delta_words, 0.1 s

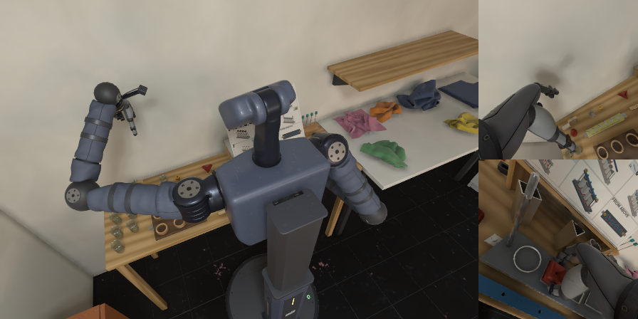R 203 1066 873, 1 100 2, -37 -1 93, 41, tips 15 19 124, 24 75 125, 6 75 124, -10 43 56, -22 42 51. L -462 597 791, 0 100 0, 38 0 -92, 96, tips 15 12 123, 24 -105 124, 6 -106 125, -10 -40 66, -21 -39 60. Base. Camera 1097, -6 72 69, 100 8 0

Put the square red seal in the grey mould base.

R right 1 down 5 near 1 tipnear 1 open 3t500497500i500503500m500502500r500500500l501499500 L away 1 tipaway 0t500500500i500500500m500500500r500500499l500500500 B500500500
